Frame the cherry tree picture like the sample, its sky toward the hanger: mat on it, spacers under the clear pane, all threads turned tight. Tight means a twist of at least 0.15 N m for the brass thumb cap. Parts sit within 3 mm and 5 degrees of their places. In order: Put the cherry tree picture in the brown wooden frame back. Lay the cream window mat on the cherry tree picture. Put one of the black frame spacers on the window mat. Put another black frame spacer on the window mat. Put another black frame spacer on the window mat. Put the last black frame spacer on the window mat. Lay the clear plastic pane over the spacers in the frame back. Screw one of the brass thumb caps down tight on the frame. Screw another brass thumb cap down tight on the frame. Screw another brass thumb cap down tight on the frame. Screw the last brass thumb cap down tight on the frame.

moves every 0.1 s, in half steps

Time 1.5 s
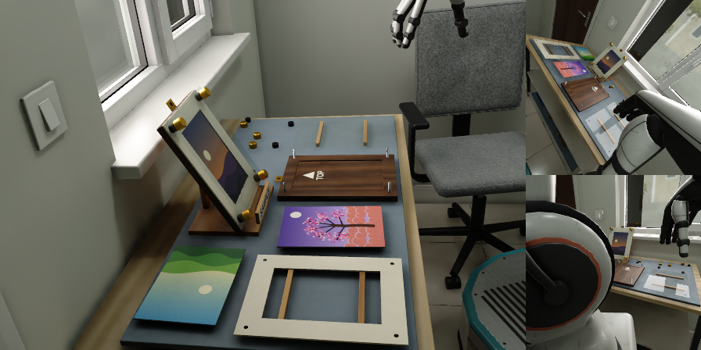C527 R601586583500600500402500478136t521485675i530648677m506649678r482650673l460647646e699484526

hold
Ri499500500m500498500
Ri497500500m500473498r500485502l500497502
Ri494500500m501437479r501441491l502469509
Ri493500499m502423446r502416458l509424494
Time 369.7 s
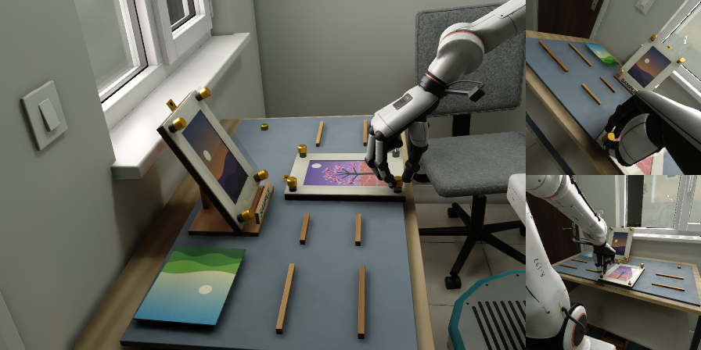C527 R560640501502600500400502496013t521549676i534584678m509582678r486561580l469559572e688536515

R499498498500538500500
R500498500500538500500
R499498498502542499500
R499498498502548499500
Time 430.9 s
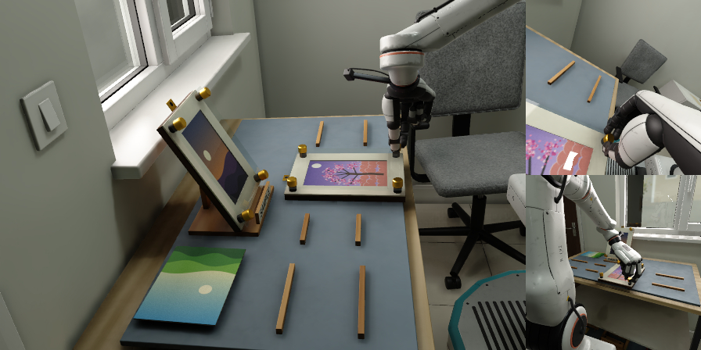C527 R570639544497600499546502589013t521545676i534579678m508579678r485561579l469559572e656535513

R504502499497594497500
R504502499497592497500
R504502499497582497500
R503502497497550499500
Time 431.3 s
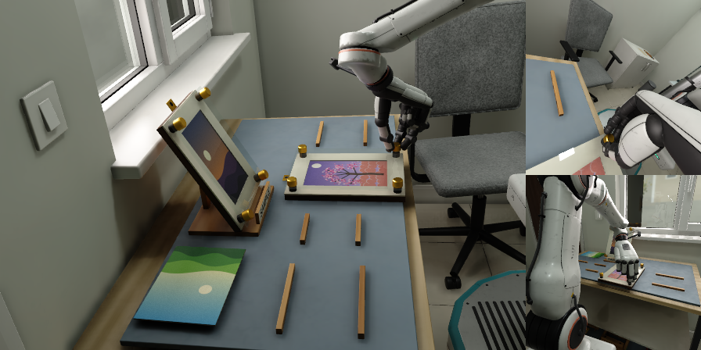C527 R570639544498600501592501540013t521545676i534578678m508578678r485561579l469559572e640539516

hold
hold
R502500499
Rt501507499i499495499m500497499
Rt500499500i500501500m500501500
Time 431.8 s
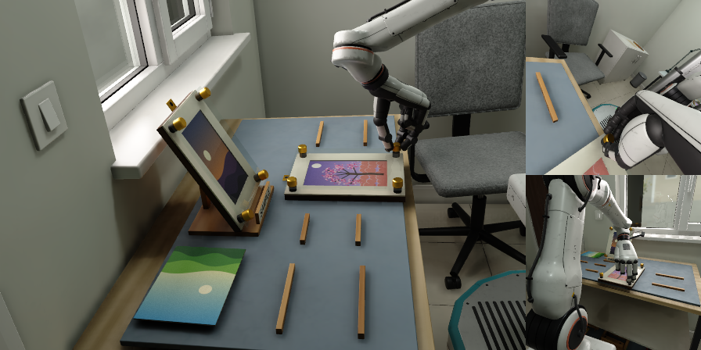C527 R570639544498600500595501533013t521544677i534579679m508579678r485561579l469559572e638540517

hold
R502502499t500499500i500502500m500502500
Rt500498500i500502500m500502500
Rt500497500i500503500m500504500
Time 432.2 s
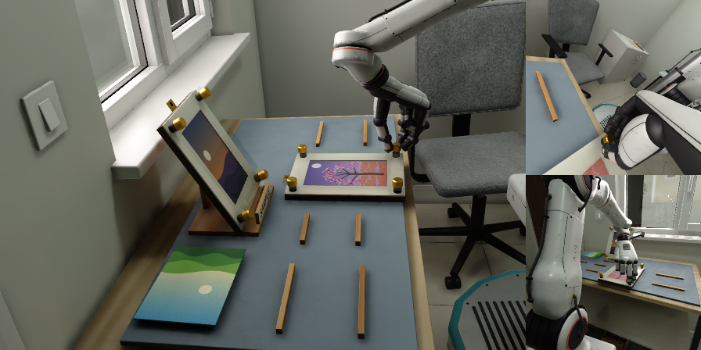C527 R570639544499600500594501533018t521542677i534582679m508581678r485561579l469559572e638540517

Rt500495500i500509499m500509500r500499502l500499502
Rt500498500i500509499r500497509l501497508
Rt501501500r500498506l501498506
Rt501504500i500502500r501496506l502497505
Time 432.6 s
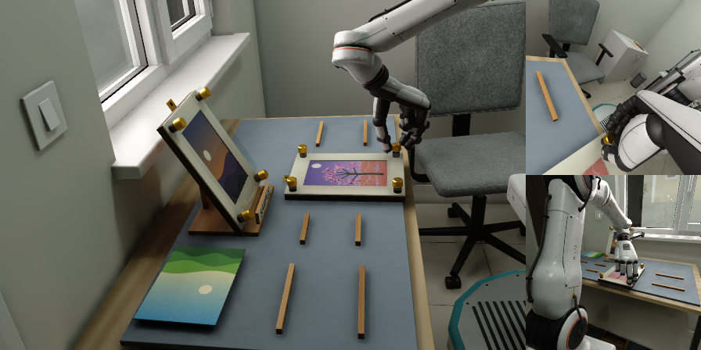C527 R570640544499600500594501533029t521540677i534591678m508589678r486558586l469556578e638540517

R500498500500474500500r501497505l501498504
R496496499500432500500
R497494497500404500500t500501500
R499494498501396502500r499501502l500501502
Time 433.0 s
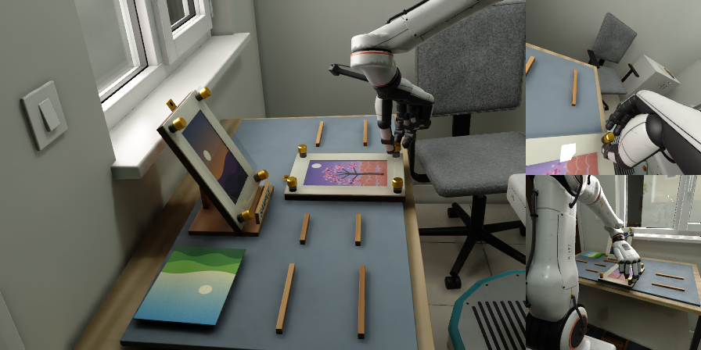C527 R569639544499600498565502576026t521542677i534590678m508589678r487555591l470554582e646537514

R502496499501396502500
R504496499501398502500m501501500r500501502l500501502
R502498499501396502500
R503498501501396502500r500501501
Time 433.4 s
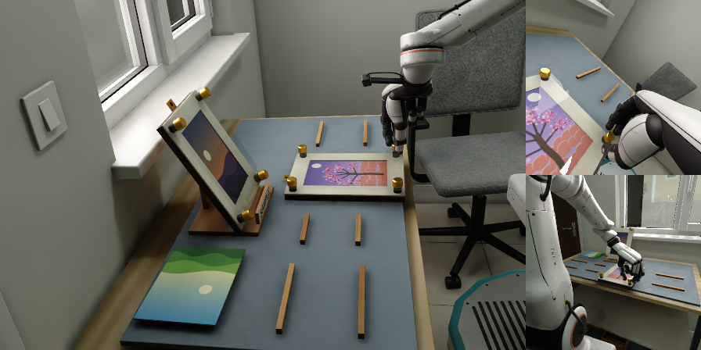C527 R569639544501600497492503600027t521542677i534590678m509590678r486557593l470555584e669534513

R503496501501404502500
R504496501501412504500
R503498501501420504500
R502498499501434504500
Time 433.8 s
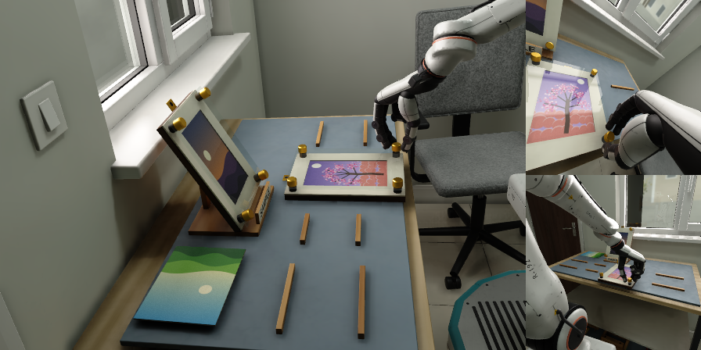C527 R570639543503600499433503574027t521542677i534590678m509590678r486557594l470556584e688537511

R501496502499444503500
R501496502499452503500
R501498502499458503500
R501498502499462503500
